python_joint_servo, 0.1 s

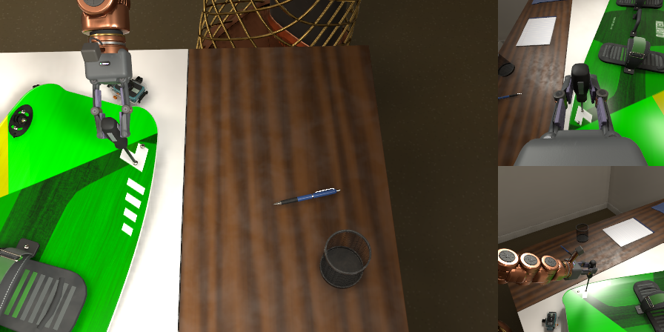R joints -34 13 21 20 50 6 82, 750 302 214, 58 64 -50, 73 -69 -3, 27. Torso joints 520. Camera 954 838 1082, -32 -33 -89, -69 72 -1
arm.servo_j([-0.585, 0.223, 0.371, 0.352, 0.881, 0.108, 1.438])
arm.gripper.move(0.027)
torso.move(0.520)

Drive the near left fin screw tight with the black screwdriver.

arm.servo_j([-0.684, 0.200, 0.414, 0.373, 0.913, 0.010, 1.440])
arm.gripper.move(0.001)
